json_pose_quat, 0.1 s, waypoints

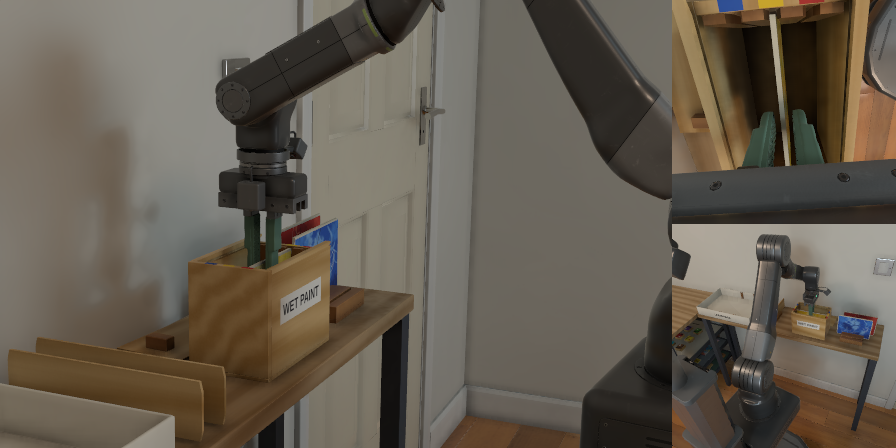R 635 62 132, 1 -1 -100, -99 -15 0, 16. Camera -145 1172 460, 50 -84 -20, -86 -52 2
{"arm": {"position": [0.635, 0.062, 0.132], "rotation": [0.001, 0.758, -0.652, 0.004], "gripper": 0.016}}

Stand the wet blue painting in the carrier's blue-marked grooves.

{"arm": {"position": [0.635, 0.062, 0.162], "rotation": [0.000, 0.755, -0.655, 0.000]}}
